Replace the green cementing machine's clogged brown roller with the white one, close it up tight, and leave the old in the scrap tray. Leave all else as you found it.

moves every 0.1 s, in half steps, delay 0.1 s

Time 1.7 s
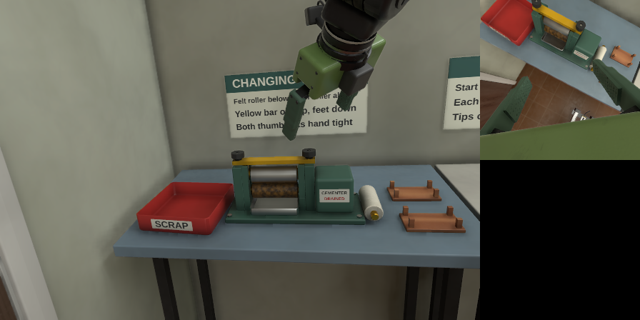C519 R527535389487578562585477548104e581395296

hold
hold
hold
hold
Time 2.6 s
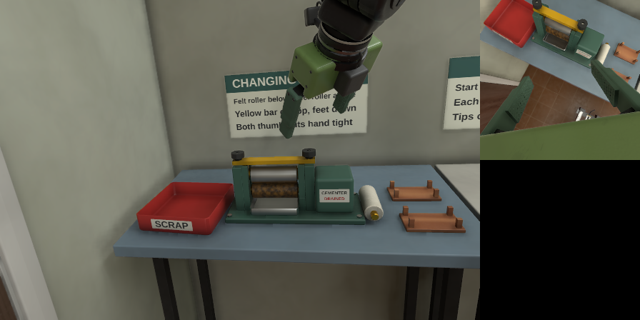C519 R527536392486579560591486539085e582396299

R504504526482558539468
R502504522482560539500
R503502520482562539500
R504502521482562539500
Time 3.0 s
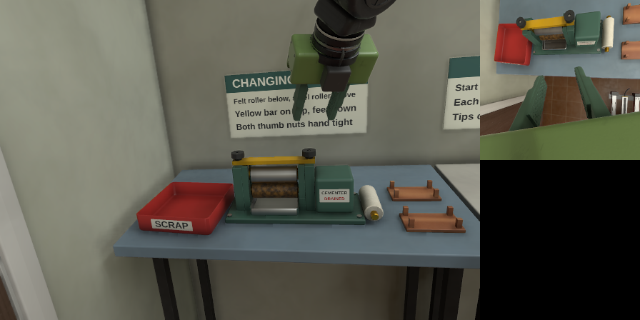C519 R528537397488582555598517496046e582397302

R504504521483562537500
R502504522483564537500
R502506522483564537500
R504504521483564534500
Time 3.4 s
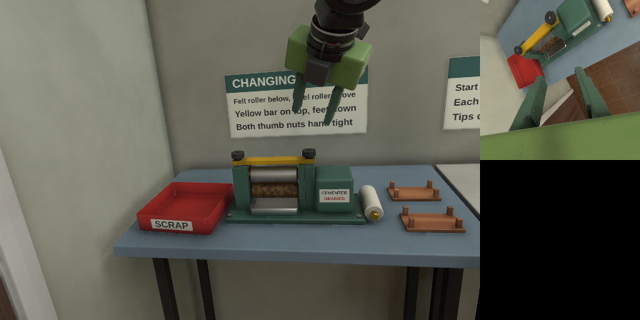C519 R529538402489586550576540449046e581399307

R503502520482564532500
R501502521485566533500
R504504521484566531500
R502506522483566529500
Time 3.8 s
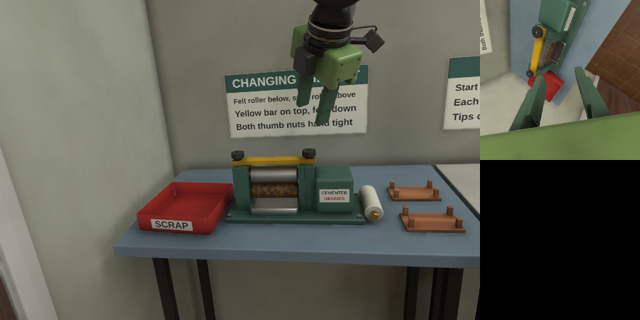C519 R530538406490589544530545416046e581400311

R504504521485568528500
R503502520486568527500
R503502520486568527500
R502504522485568526500
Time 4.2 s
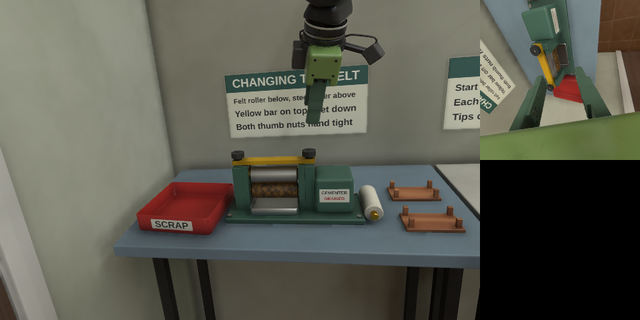C519 R530539411492592539474535410046e581402315

R502504522485568526500
R502502522487570525500
R504502521486570523500
R504504521485570521500
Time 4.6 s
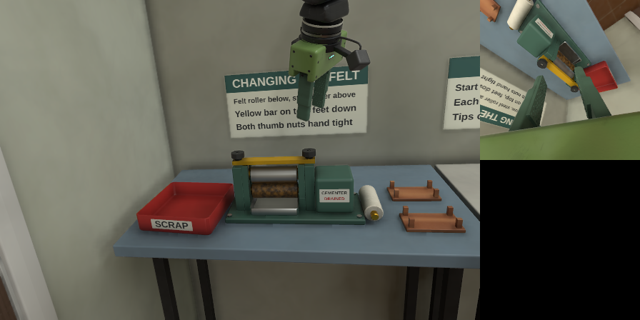C519 R531539416493594533427517434046e580405320

R504504521487570520500
R502502522488570519500
R503504520487572517500
R504504521486572516500
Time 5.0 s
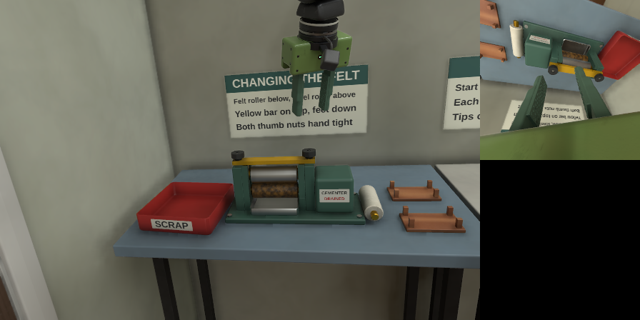C519 R531540420494596526402499481046e580408325

R504506521488572515500
R504504521488574515500
R501504521490574514500
R503506520489572512500
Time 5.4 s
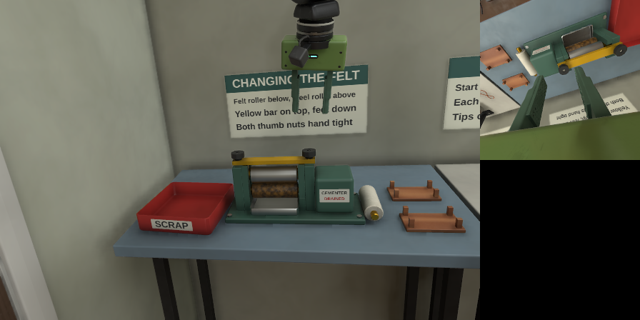C519 R532541425496598520408489537046e579411331

R503508520489572512500
R504506521490574511500
R501508521491574508500
R503510520490574506500
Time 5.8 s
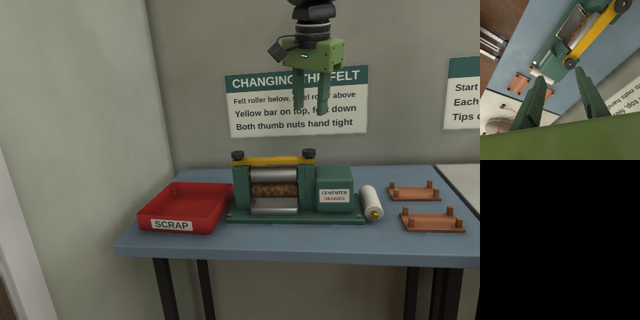C519 R533543429497599514443487581046e578415337

R503510520490574506500
R504512518490574506500
R503514517490576504500
R502514515491576501500
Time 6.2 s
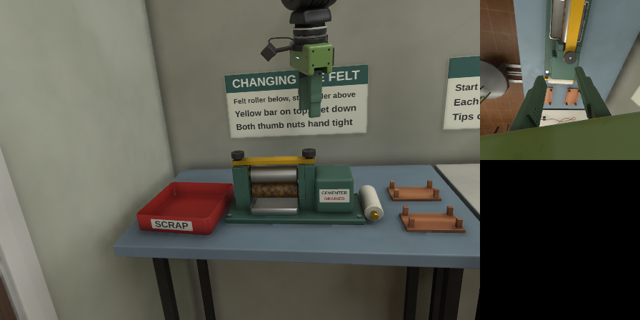C519 R534545433498600507496493600046e577419343

R501518513491574501500
R502526515491568501500
R502528511496550500500
R499526506497532499500
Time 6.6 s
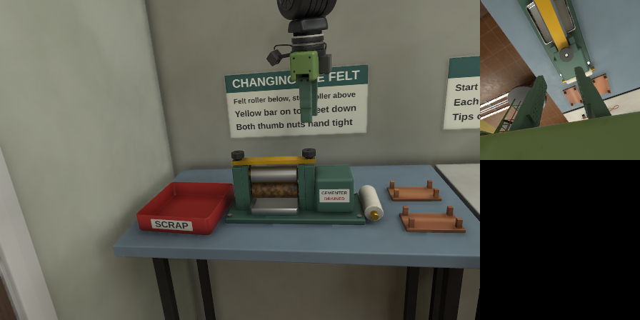C519 R534550437500600501547499588046e576424349

R499514503
R501506502500504500500
hold
hold
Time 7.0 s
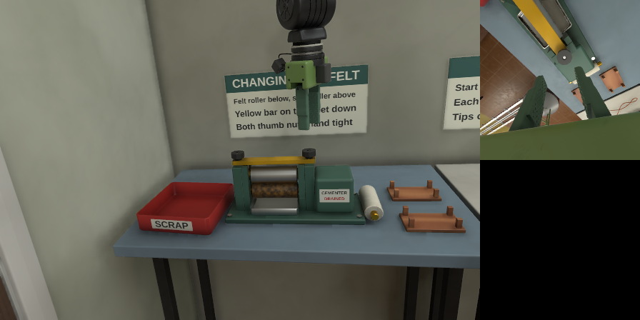C519 R534553437500600500556500583046e575425350

R498508508
R498520515500498500500
R497544518
R498562515500498500500
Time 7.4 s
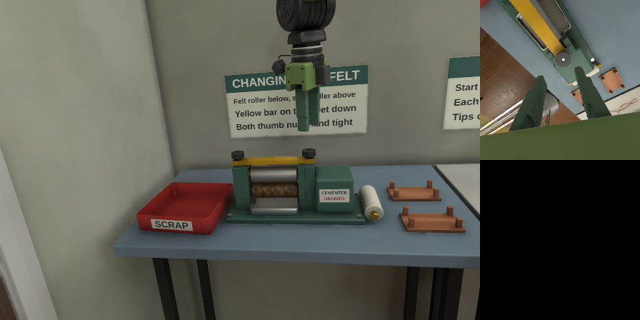C519 R534556439500600500555500584046e574429353

R499562510
R499550503
R500534500
R500522500501500502469
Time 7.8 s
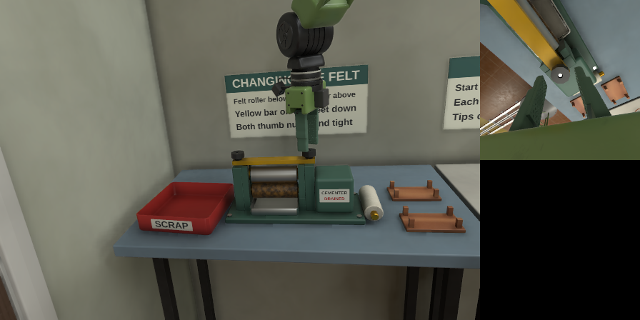C519 R534568441500600500554500584046e572434358

R500512500
R500506500500500500500
hold
hold
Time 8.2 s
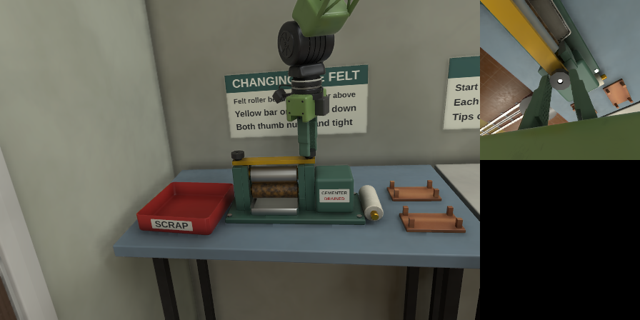C519 R534570441500600500554500584029e572435359

R500502500500464500500
R500502500500430500500
R500502500500418500500
R500502500500418500500
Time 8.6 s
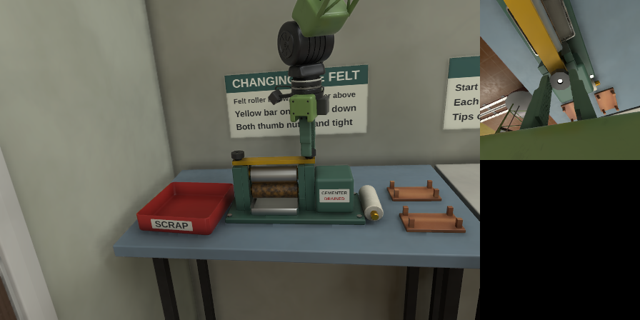C519 R534570441500600500524500597028e572435359

R500502500500418500500
R501502502500418500500
R501502502500418500500
R501502502500416500500
